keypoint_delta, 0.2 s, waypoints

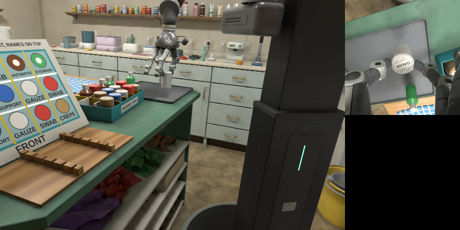R -17 175 1150, 0 100 1, -62 0 -78, 42, tips 0 -33 175, 30 105 171, 0 32 178, -30 107 171. Base. Camera 1109, 2 33 95, 100 -5 0

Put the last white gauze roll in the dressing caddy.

R474474467485500492514500508t500522493i500494503m500465487r500499500 B500500500
